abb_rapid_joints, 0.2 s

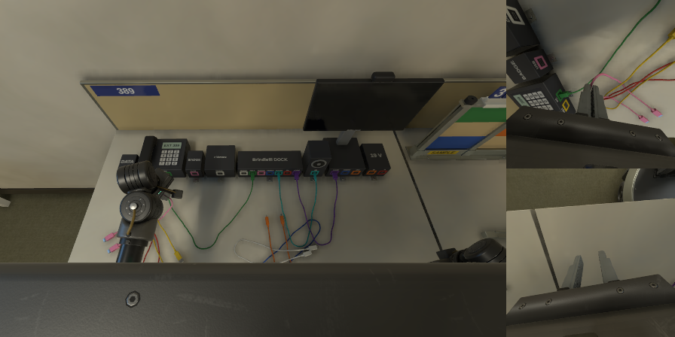R joints 3 -7 76 107 -24 -101 -63, 197 -530 75, 0 0 -100, -17 99 0, 30. L joints -2 5 -4 109 21 -97 44, 426 293 111, 18 2 -98, -85 50 -15, 2. Torso joints 900. Base. Head 0 60. Camera 117 0 829, 50 0 -87, 0 -100 0
T_ROB_R: MoveAbsJ [2.9,-7.3,76.2,106.8,-23.9,-101.5,-62.5], vmax, fine, tool0;
T_ROB_R: g_MoveTo 29.8;
T_ROB_L: MoveAbsJ [-2.2,4.7,-4.3,109.1,21.2,-96.6,44.0], vmax, fine, tool0;
T_ROB_L: g_MoveTo 2.5;
Set_torso [899.8];
Set_base [0.0,0.0,0.0];
Set_head [0.0,60.0];

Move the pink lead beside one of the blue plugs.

T_ROB_L: MoveAbsJ [-3.9,6.1,-10.0,118.5,19.3,-95.1,45.0], vmax, fine, tool0;
T_ROB_L: g_MoveTo 0.0;
Set_base [-0.1,0.0,0.0];
Set_head [0.0,59.8];
